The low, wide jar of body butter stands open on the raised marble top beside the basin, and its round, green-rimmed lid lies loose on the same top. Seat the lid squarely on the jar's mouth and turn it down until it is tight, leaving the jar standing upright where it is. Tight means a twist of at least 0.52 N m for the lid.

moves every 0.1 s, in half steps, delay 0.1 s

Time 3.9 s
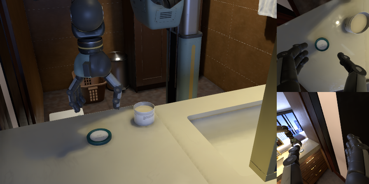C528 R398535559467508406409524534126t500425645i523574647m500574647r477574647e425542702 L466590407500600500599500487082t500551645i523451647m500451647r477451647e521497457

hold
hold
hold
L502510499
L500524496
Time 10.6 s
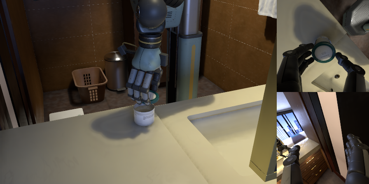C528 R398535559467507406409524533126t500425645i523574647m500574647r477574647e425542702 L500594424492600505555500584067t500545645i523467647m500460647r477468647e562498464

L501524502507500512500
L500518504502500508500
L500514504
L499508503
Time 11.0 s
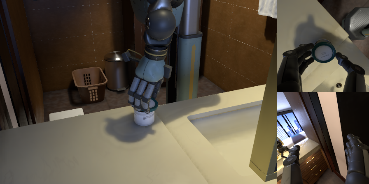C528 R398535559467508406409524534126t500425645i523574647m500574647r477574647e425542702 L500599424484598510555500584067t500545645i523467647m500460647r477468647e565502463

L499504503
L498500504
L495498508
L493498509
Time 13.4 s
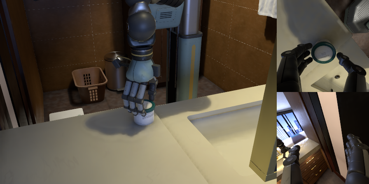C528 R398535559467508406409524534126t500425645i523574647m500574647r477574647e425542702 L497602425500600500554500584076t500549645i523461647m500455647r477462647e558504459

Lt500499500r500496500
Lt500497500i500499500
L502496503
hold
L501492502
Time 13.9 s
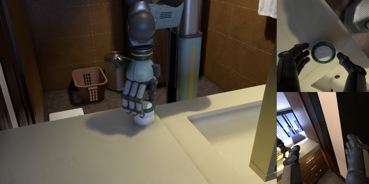C528 R398535559467508406409524534126t500425645i523574647m500574647r477574647e425542702 L497602425500600500554500584076t500549645i523454647m500454647r477455647e558504459

L501486502t500499500
L501482502
L502482503
L502484503
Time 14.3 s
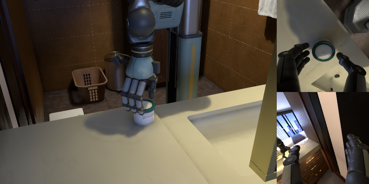C528 R398535559467508406409524534126t500425645i523574647m500574647r477574647e425542702 L497599425500600500554500584076t500548645i523454647m500454647r477455647e558503459

L503490505
hold
hold
L502498503
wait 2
Lt500497500i500503500m500503500r500503500
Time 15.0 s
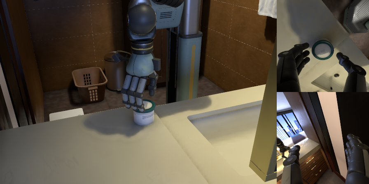C528 R398535559467508406409524534126t500425645i523574647m500574647r477574647e425542702 L498598426500600500554500584076t500548645i523455647m500454647r477455647e559502460

Lt500493500i500506500m500506500r500507500
Lt500490500i500510500m500509500r500510500
Lt500488500i500511500m500511500r500511500
Lt500488500i500512500m500512500r500512500
Lt500489500i500505500m500506500r500505500
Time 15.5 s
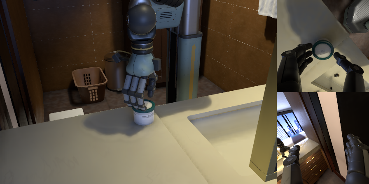C528 R398535559467508406409524534126t500425645i523574647m500574647r477574647e425542702 L498598426500600500554500584055t500538645i523465647m500465647r477466647e559502460

Lt500495500i500505500m500505500r500505500
Lt500499500i500501500m500501500r500501500
Lt500493499i500506499m500506499r500506499
Lt500499500i500502500m500502500r500502500
Lt500495499i500503499m500503499r500503499
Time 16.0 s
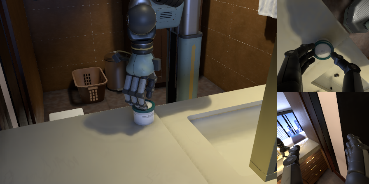C528 R398535559467508406409524534126t500425645i523574647m500574647r477574647e425542702 L498598426500600500554500584043t500531645i523470647m500470647r477471647e559502460

Lt500500501i500501500m500501500r500499500
hold
Lt500501500r500499500
hold
hold
Li500499500
L501500502
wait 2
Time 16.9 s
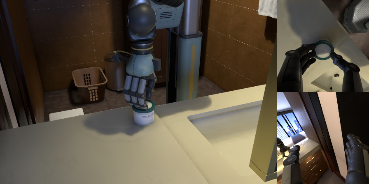C528 R398535559467508406409524534126t500425645i523574647m500574647r477574647e425542702 L498598426500600500554500584037t500528645i523473647m500473647r477473646e559502460

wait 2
L502502503
L502510503
L501514502
L502516503m500499500
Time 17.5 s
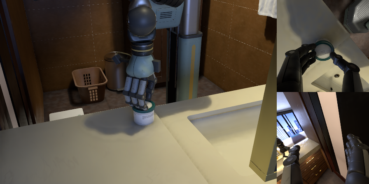C528 R398535559467507406409524533126t500425645i523574647m500574647r477574647e425542702 L497599426500600500554500584037t500528645i523473646m500474646r477473646e559503460

L502518503500506500500r500500501
L502518503502518499500t500500501
L501518502502534499500i500500501m500499501
L501518502502552499500m500498501
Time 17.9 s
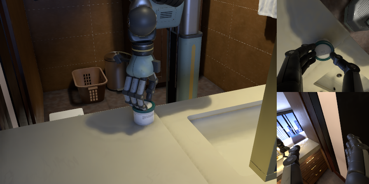C528 R398535559467507406409524533126t500425645i523574647m500574647r477574647e425542702 L498599426500600499559501581037t500528644i523473646m500474646r477473646e559503460

L502520503502570499500
L504520502502588499500e485484502
L504520502502596499500
L504520502502600499500i500499501r500499501
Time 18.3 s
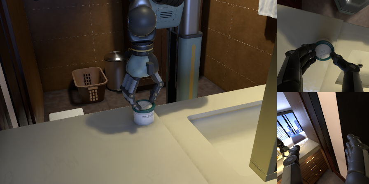C528 R398535559467507406409524534126t500425645i523574647m500574647r477574647e425542702 L497599426500600499594501534037t500529645i523473646m500474646r477473646e557500461

L504520502502600499500m500497501
L504520502502602499500t500501501
L504520502502600499500
L504520502502600499500
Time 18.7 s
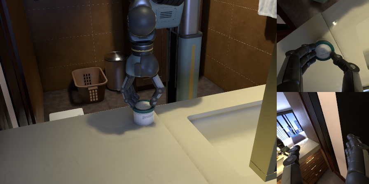C528 R398535559467507406409524533126t500425645i523574647m500574647r477574647e424542702 L497599426499600499593500462037t500528645i523473646m500474646r477473646e554495462

L505520501502600499500m500496501e474480504
L505522501502600499500
L505522501502600499500i500499501
L505522501502600499500
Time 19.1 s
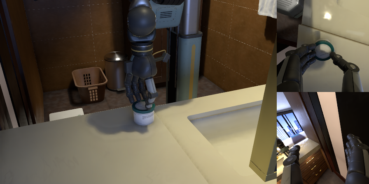C528 R398535559467507406409524533126t500425645i523574647m500574647r477574647e425542702 L497599426499600500542500409037t500528645i523473646m500474646r477473647e550489464

L505522501501598497500
L505522501499600498500
L505522501502600499500t500502501e471484506
L507526500502600499500e465486504
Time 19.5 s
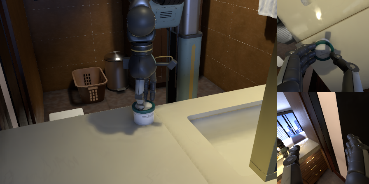C528 R398535559467507406409524533126t500425645i523574647m500574647r477574647e424542702 L497600426500600500471500404037t500528645i523473647m500473646r477473646e546484467

L507528500500600500500
L507530500500602500500t500503501i500500501m500496501
L506532499502596499500
L506534499502592499500e477504493
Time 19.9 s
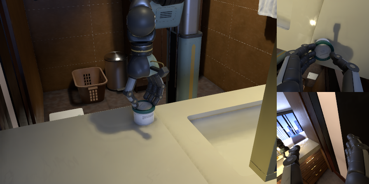C528 R398535560467507406409524533126t500425645i523574647m500574647r477574647e424542702 L497600426500600500414500449037t500528645i523473647m500473646r477473646e540480469

L506536499500582500500e491512489
L506538499500574500500t500504501e491512489
L506538499502566499500e485510490
L506540499502556499500e495518484
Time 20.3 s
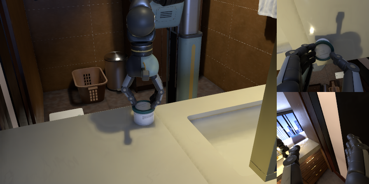C528 R398535560467507406409524533126t500425645i523574647m500574647r477574647e424542702 L497600426500600499400500504037t500528644i523473647m500473646r477473646e537478470

L506540499503546501500t500504502m500496502e506522483
L505538497503536501500r500500501e503520485
L505538497503526501500t500504502e495516487
Lt500504502r500500502e495514487
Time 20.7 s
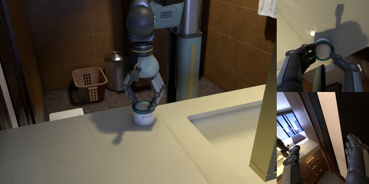C528 R398535560467507406409524533126t500425645i523574647m500574647r477574647e424542702 L497600426500600499406500534037t500528645i523473647m500474646r477473646e537478470

hold
R502500492
R502500492 Lm500495502
L504540500502508499500
L504542500502518499500
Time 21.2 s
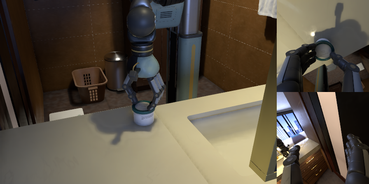C528 R398535560467507406409524533126t500425645i523574647m500574647r477574647e424542702 L497600426500600499407500536037t500529645i523473647m500474647r477473647e536478470

L504544500503524501500t500504502r500499501
L505544501503524501500m500494501
L505546501502524499500
L505546501502524499500e501520481
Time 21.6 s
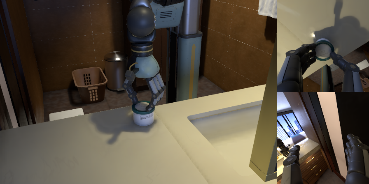C528 R398535560467507406409524533126t500425645i523574647m500574647r477574647e424542702 L497600426500600499412500547037t500529645i523473647m500474647r477473647e535477471

L506548503502524499500e507526477
L506550503502522499500e506526478
L508550505503520498500m500494502r500498502e499524479
L509552504503518498500i500499501e493522481
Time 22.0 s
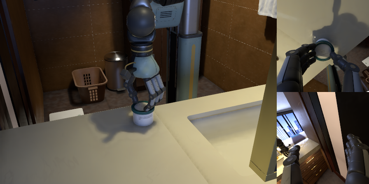C528 R398535560467507406409524533126t500425645i523574647m500574647r477574647e424542702 L497600425499600498420500559037t500528645i523473647m500473646r477474646e537478470

L509554504503518498500
L509554504503518498500
L509556504503520498500
L509558504503520498500
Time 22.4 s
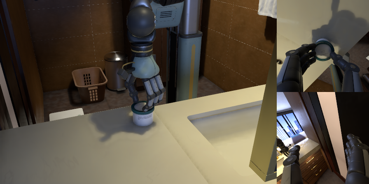C528 R398535560467507406409524533126t500425645i523574647m500574647r477574647e424542702 L497600425499600499426500567037t500529645i523473647m500473646r477474646e536478470

L509560504503518498500r500497502
L509562504503518498500m500493502
L509562504503516498500
Lt500504503i500498501
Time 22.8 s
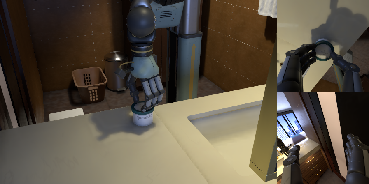C528 R399534560467507406409524533126t500425645i523574647m500574647r477574647e424542702 L497600425499600499433500574038t500529645i523473647m500473646r477474646e535478470

Lr500496502
hold
hold
L510536506t500508503i500494501m500489502r500492502e504512491
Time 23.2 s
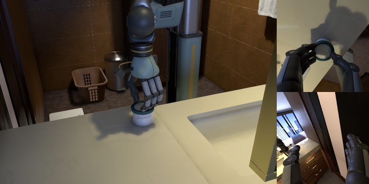C528 R399534560467507406409524533126t500425645i523574647m500574647r477574647e424542701 L497600425499600499435500576037t500529645i523473647m500473646r477474646e535478470

L510510506t500513502i500490501m500484501r500487502e521506499
L509488504t500519501i500485500m500479500r500482501e524498505
R504496502 L509468507499504498500t500523499i500482499m500477499r500482499e524490509
L505444509496502500500i500489499m500488499r500491498e537486515
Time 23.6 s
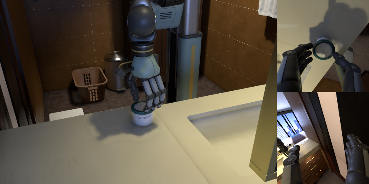C528 R398535558467508406409524534126t500425645i523574647m500574647r477574647e424542702 L498598425500600501436499577065t500540647i523462647m500457647r477460648e539478471

L504432514492500502500t500508499i500492500m500496500r500494499e552490521
R502500503 L506430522484500505500t500506499i500493500m500498500r500494500e568492529
L507432528475502505500t500507500i500491500m500496500r500491500e582492537
L509442534472502507500t500509500i500490500m500492500r500490500e580498541
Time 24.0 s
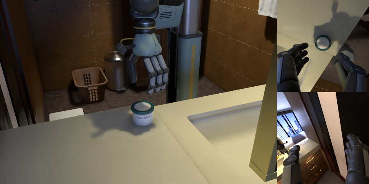C528 R398534559467507406409524533126t500425645i523574647m500574647r477574647e425542702 L499584428497600491437505577085t500552645i523451647m500449647r477451647e551475476

R502502503 L511452538470500508500t500511500i500489500m500490500r500489500e575504541
L514462543470500508500t500513500i500489500m500489500r500489500e571510537
L513466546470500508500t500512500i500488500m500489500r500488500e566516533
L513472546475500508500t500511500i500489500m500489500r500489500e557524527
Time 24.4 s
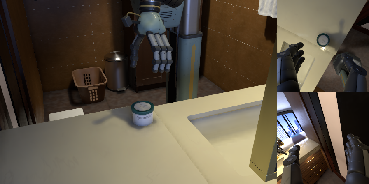C528 R398534559467507406409524533126t500425645i523574647m500574647r477574647e425542702 L501575435492595471437517575106t500562646i523439647m500439647r477439647e568476486

L512476544480500505500t500509500i500491500m500491500r500491500e554536512
L512486537488498503500e555592459
L508488525494500501500i500498500r500498500e542640413
L503492512e516604428
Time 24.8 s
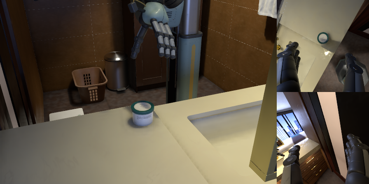C528 R398535559467507406409524533126t500425645i523574647m500574647r477574647e425542702 L503569445488589456435526571126t500575645i523426647m500426647r477426647e582487487

Le495536468
hold
R500500504 L500498504
hold
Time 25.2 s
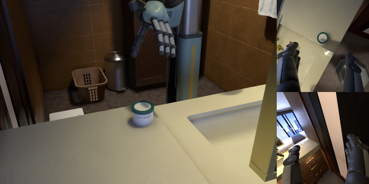C528 R398535558467508406409524534126t500425645i523574647m500574647r477574647e425542702 L503568445487589456436526572126t500576645i523426647m500426647r477426647e584500478

hold
hold
hold
L501500502
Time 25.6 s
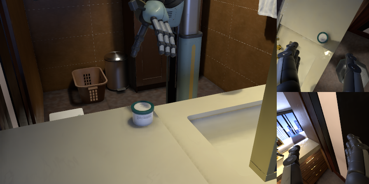C528 R398535559467508406409524534126t500425645i523574647m500574647r477574647e424542702 L503568445488589456436527572126t500576645i523426647m500426647r477426647e584500478

hold
hold
hold
hold
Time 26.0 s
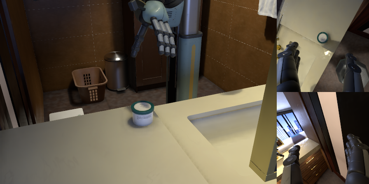C528 R398535559467507406409524534126t500425645i523574647m500574647r477574647e424542702 L503568445488589456436527572126t500576645i523426647m500426647r477426647e584500478

hold
hold
hold
hold
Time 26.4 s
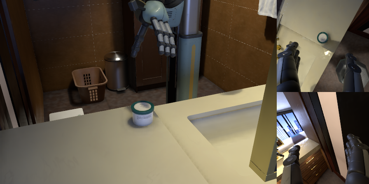C528 R398535559467507406409524534126t500425645i523574647m500574647r477574647e424542702 L503568445488589456436527572126t500576645i523426647m500426647r477426647e584500478

done
